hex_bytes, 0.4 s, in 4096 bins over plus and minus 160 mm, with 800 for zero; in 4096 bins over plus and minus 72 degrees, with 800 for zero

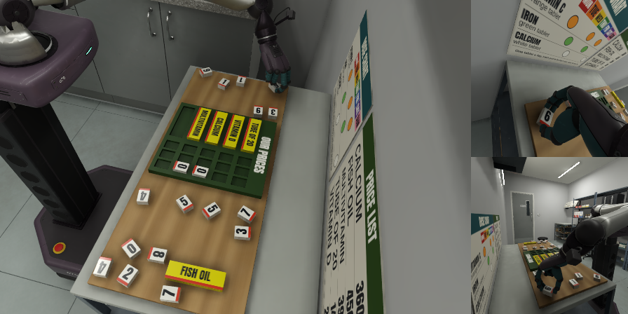R 174 645 797, 0 100 0, 52 0 -85, 31, tips 15 24 124, 24 70 125, 7 70 125, -10 40 62, -21 40 55. Base. Camera 682, 6 79 61, 100 -7 0

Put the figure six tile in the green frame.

55F93367C8017FD73BD5980080080080080080080080080080180C7CE7F88097DF800800800
